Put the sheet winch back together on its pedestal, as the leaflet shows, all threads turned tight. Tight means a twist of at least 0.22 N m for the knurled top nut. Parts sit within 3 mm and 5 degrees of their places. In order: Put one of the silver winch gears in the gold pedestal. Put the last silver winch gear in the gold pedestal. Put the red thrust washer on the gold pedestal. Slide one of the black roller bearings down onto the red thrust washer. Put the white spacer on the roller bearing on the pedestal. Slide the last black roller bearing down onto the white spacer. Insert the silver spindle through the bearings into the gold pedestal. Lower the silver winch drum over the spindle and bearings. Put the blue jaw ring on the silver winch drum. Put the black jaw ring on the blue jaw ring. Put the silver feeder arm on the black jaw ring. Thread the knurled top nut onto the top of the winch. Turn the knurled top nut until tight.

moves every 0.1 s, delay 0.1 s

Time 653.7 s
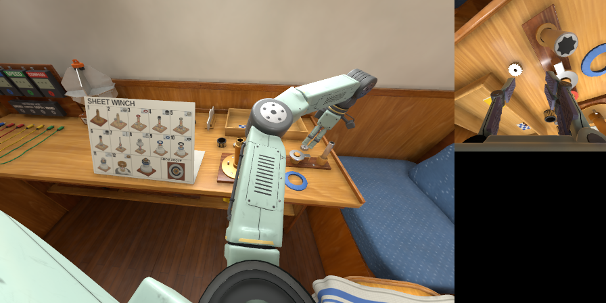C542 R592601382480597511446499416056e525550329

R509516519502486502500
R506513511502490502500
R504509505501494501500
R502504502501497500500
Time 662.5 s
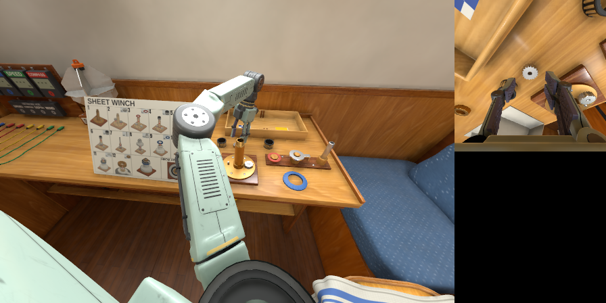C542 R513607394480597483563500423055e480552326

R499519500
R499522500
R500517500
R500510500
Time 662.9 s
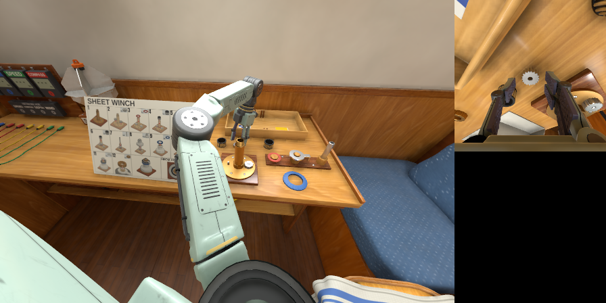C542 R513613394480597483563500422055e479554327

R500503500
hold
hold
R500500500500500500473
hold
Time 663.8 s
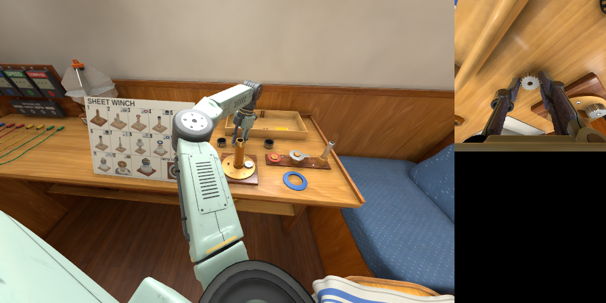C542 R513616394480597483563500422036e479555327

hold
hold
R500493500500500500504
R500481500
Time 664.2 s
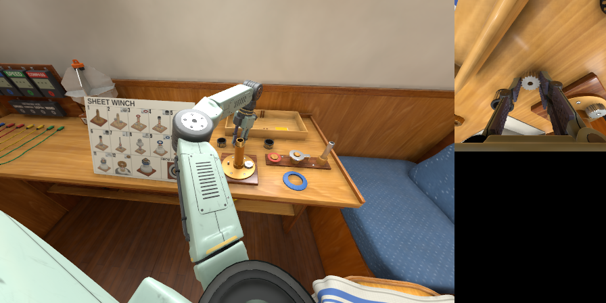C542 R513616394480597483563500422035e479555327

R500476500500496500500
R500481498500489500500
R500490498500484500500
R501492497500482500500
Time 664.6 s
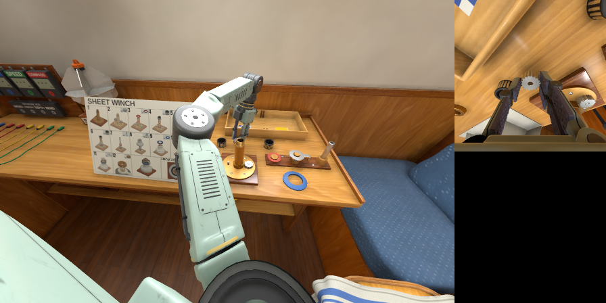C542 R513608394481597482568500427035e480552327

R501492497500481500500
R501493496500480500500
R501494496500480500500
R501494496500480500500
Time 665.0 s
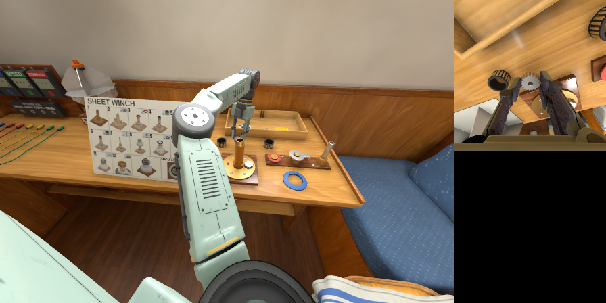C542 R513605393487597478586500449035e480551326

R500494495499480500500
R500494495499480500500
R501494495500480500500
R502494495500481500500
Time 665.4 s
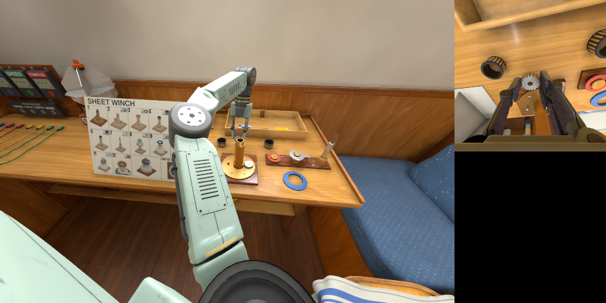C542 R513603391494597475597500476035e478550325

R501493494500480500500
R501493494500481500500
R501493495500481500500
R501493495500480500500
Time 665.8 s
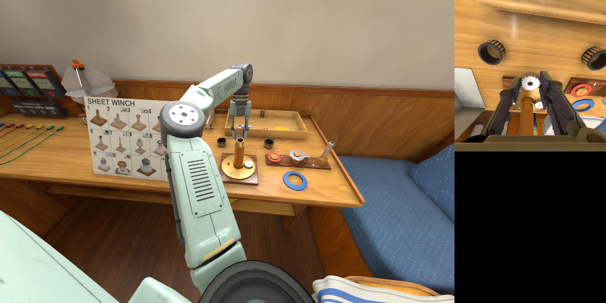C542 R514600389501597474600500504035e475548323

R501493495499480500500
R500492495499480500500
R501492495500481500500
R501492494500480500500
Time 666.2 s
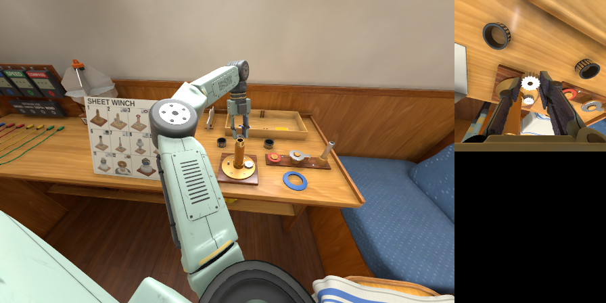C542 R514597387508596475595500533035e471546320

R501492494500481499500
R500492495500480500500
R500492495500481500500e487497491
R500491495500481500500e486501492
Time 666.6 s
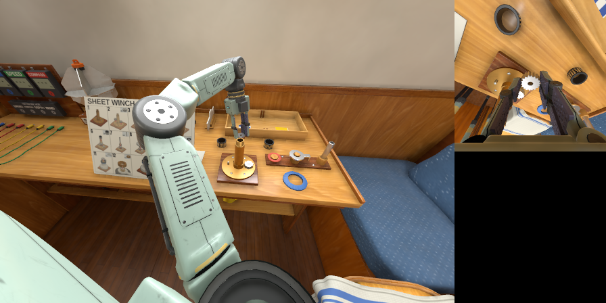C542 R515594384515597479581500558035e466542316

R500492495500480499500e484505492
R500492495499480500500e486504491
R500492495499480500500e486506493
R500491495500480500500e486503491
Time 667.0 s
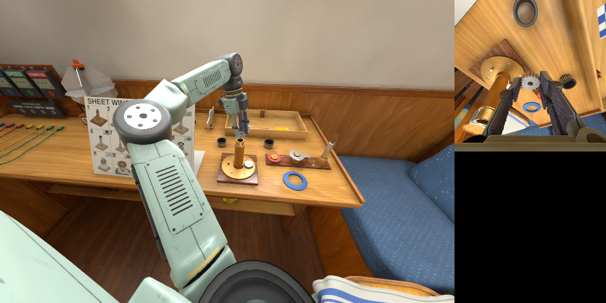C542 R515590382521597485558500581035e459544312

R499492495500481500500e487502490
R499492494500481500500e487503491
R499492494499481500500e488501490
R499492495499480500500e489502491
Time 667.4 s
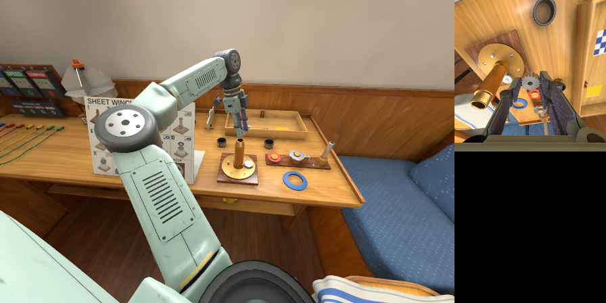C542 R515587380524597491536500593035e454545309

R498492495500480500500e488503490
R497493494500480500500e488502489
R496494494500481500500e488504490
R496494494500481499500e489503491
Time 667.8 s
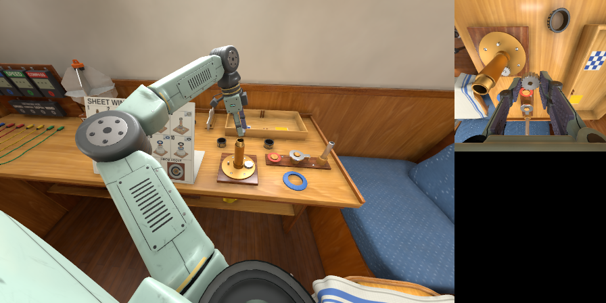C542 R514584377525597498508500600035e449545305

R494495494499481500500
R492495493499480500500
R489497492500480500500
R485500491500481500500e486495479
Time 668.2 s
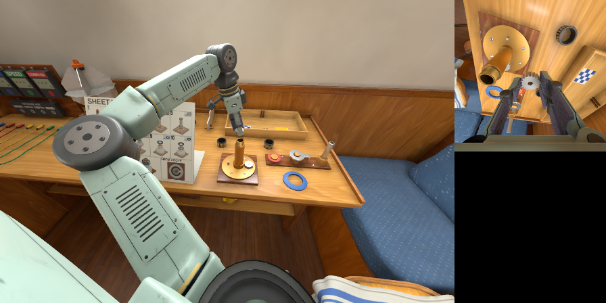C542 R511582375525597505479500598035e445544300

R480507487500482500500e480510480
R476518481500484500500e475516475
R478530475500490500500e474517471
R487538471499499500500e478515473
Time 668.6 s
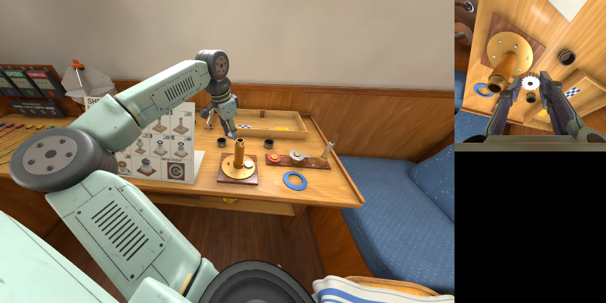C542 R504586369523597512454500589035e437546290

R497537474499505500500e485511480
R501530482499507500500e491509489
R502518490500505500500
R501510495500503500500
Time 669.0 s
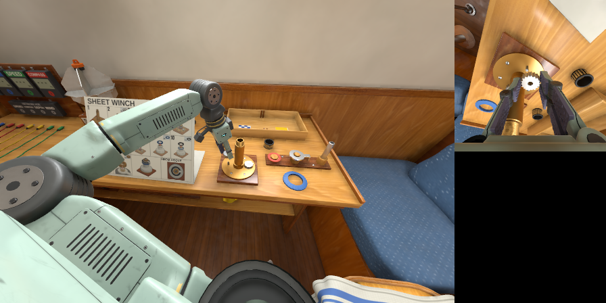C542 R500600359523597511457500590035e430551282

R501506498
R500504500
hold
R500501500
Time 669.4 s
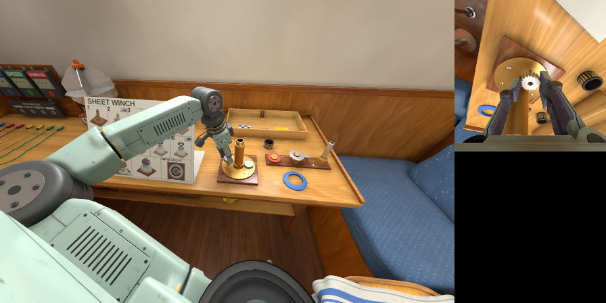C542 R501604358524597510459500591035e429553281

hold
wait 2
R500503500
R501507500
R501511500
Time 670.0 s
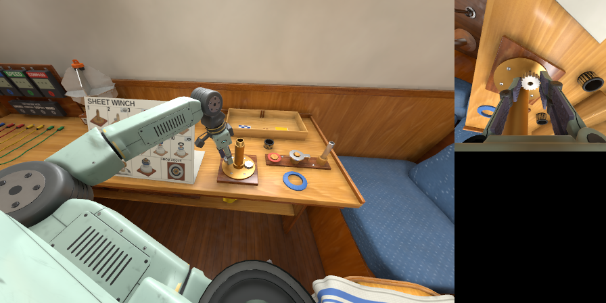C542 R501605358524597511459500591035e429553281

R501511499
R500510500
R500509500
hold
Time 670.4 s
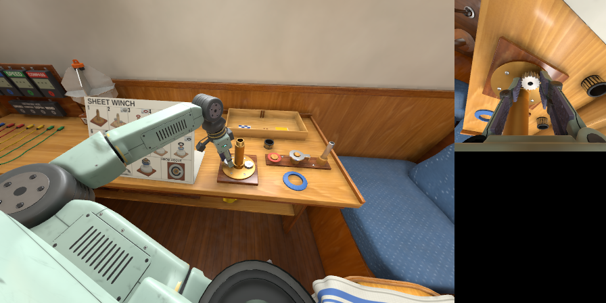C542 R501609358524597511459500591035e429555281

hold
hold
R500500500500500500520
hold
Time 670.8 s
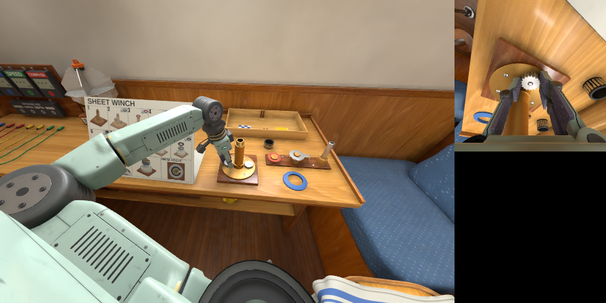C542 R501611358524597510459500591035e429555281

hold
hold
hold
hold
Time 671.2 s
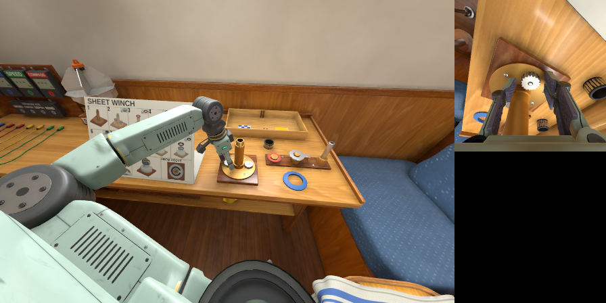C542 R501611358524597511459500591055e429555282

R500494500
R500483499
R499475491500503500500
R498474477501507500500
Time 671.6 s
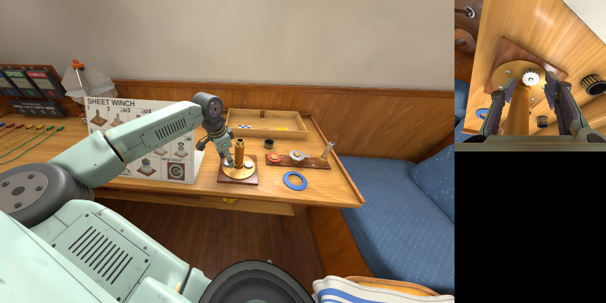C542 R501605356524597510460500592055e429553280

R502477464501512499500
R509482457501515499500e491504479
R521486460501516499500
R535488469500518499500
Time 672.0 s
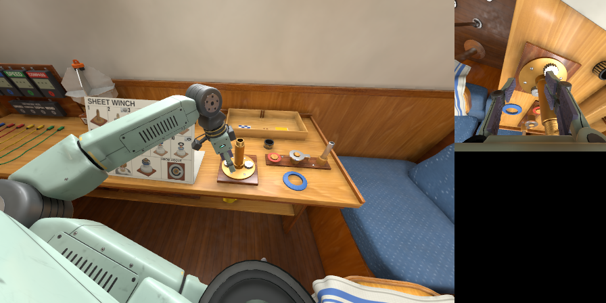C542 R503597342526596508476498597055e426552273

R546490483500519498500
R550493497500519498500
R546496511499518497500
R542498523499518497500
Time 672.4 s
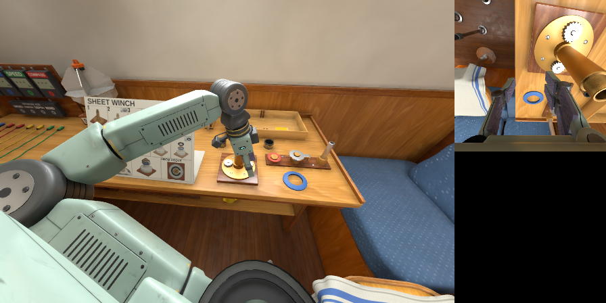C542 R522593337529596501502498600055e430551281

R537502532499518497500e530511551
R535505538499518497500
R533510541499518497500
R530515541499518496500
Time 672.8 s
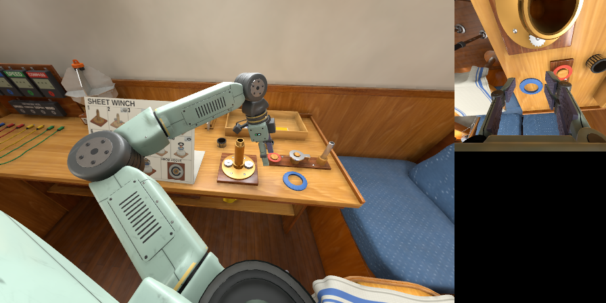C542 R537594351532594491529500596055e443554303

R527519538499517496500
R524523536499516497500
R519522528499514497500
R512518518499510498500
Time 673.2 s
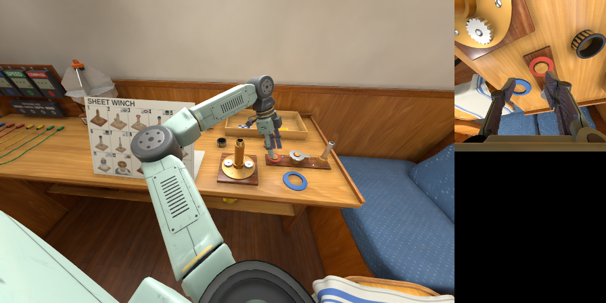C542 R548602366533592480551501586055e459562319

R506511510500506499500
R502505505
R500502502
hold
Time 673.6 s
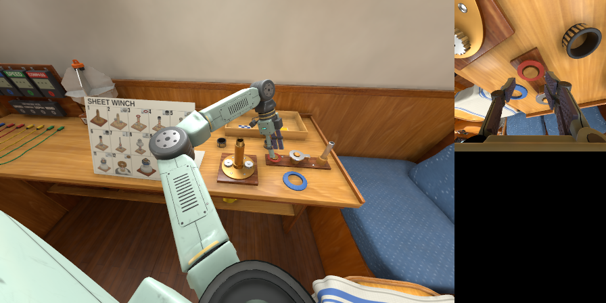C542 R551606370533591476558500581055e466566324

R500501500500500500500
hold
R500500500
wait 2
R500508500500500500522
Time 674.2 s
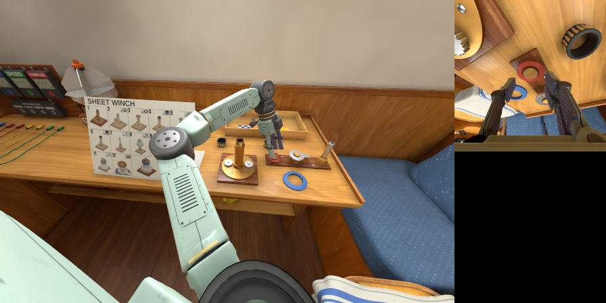C542 R551606370533591476558500581055e466566324

R500516501
R499518501
R500513501
R500507500
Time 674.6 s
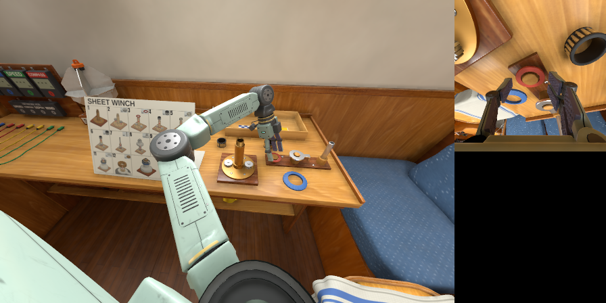C542 R551611370533591476558501581071e465568324

hold
hold
hold
R500500500500500500473
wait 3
